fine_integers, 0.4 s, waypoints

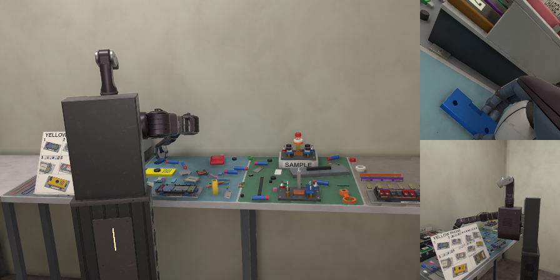R 634 -127 13, 0 0 -100, 49 87 0, 24, tips 13 20 104, 19 56 105, 5 56 105, -8 33 50, -18 33 45. Base. Camera -1494 -287 669, 96 -4 -26, -6 -100 -5
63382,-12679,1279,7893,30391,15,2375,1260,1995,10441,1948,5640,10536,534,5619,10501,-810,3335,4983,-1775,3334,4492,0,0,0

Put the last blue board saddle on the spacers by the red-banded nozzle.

60735,-14307,6315,13185,28468,-146,869,1393,3398,10090,1900,4887,10331,517,4964,10247,-815,3390,4846,-1787,3477,4288,4,-3,-3
